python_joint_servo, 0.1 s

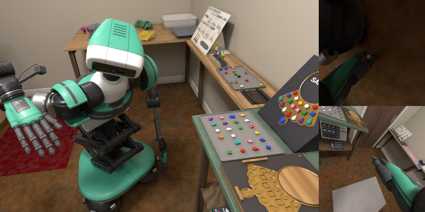R joints 109 135 -31 132 127 -82 12, 342 -377 921, 0 1 -100, 100 0 0, 30, tips 55 104 74, 27 143 97, 5 153 102, -18 145 97, -40 123 85. L joints 13 26 -42 42 -75 -8 12, 203 378 79, 43 60 -67, 9 71 70, 48, tips 68 -88 86, 34 -146 93, 5 -157 97, -23 -148 93, -49 -124 82. Torso joints 10. Base. Camera 942 -469 1334, -59 59 -55, 73 69 -4
right.servo_j([1.894, 2.359, -0.534, 2.304, 2.224, -1.439, 0.211])
right.gripper.move(0.030)
right.move_thumb(0.055, 0.104, 0.074)
right.move_index(0.027, 0.143, 0.097)
right.move_middle(0.005, 0.153, 0.102)
right.move_ring(-0.018, 0.145, 0.097)
right.move_little(-0.040, 0.123, 0.085)
left.servo_j([0.226, 0.458, -0.741, 0.729, -1.310, -0.147, 0.211])
left.gripper.move(0.048)
left.move_thumb(0.068, -0.088, 0.086)
left.move_index(0.034, -0.146, 0.093)
left.move_middle(0.005, -0.157, 0.097)
left.move_ring(-0.023, -0.148, 0.093)
left.move_little(-0.049, -0.124, 0.082)
torso.move(0.010)
base.move(0.000, 0.000, 0.000)

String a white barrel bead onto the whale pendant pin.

right.servo_j([1.894, 2.359, -0.535, 2.305, 2.223, -1.439, 0.211])
right.gripper.move(0.029)
right.move_middle(0.005, 0.153, 0.101)
right.move_ring(-0.018, 0.144, 0.098)
left.servo_j([0.207, 0.437, -0.731, 0.700, -1.522, -0.213, 0.516])
left.gripper.move(0.049)
left.move_thumb(0.069, -0.088, 0.086)
left.move_ring(-0.023, -0.148, 0.094)
left.move_little(-0.048, -0.124, 0.082)
